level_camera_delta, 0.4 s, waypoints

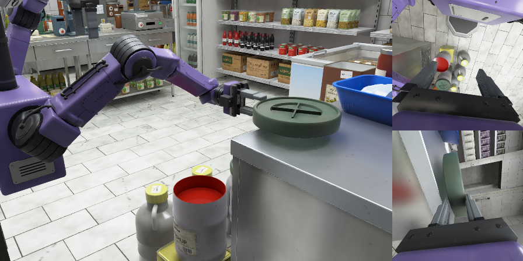R 173 305 913, 67 0 -75, 0 -100 0, 37. L -331 112 1058, 0 100 0, -61 0 79, 94. Camera 1301, -1 38 92, 100 2 0

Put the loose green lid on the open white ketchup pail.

R449500571500445499490 L499500500500500500500
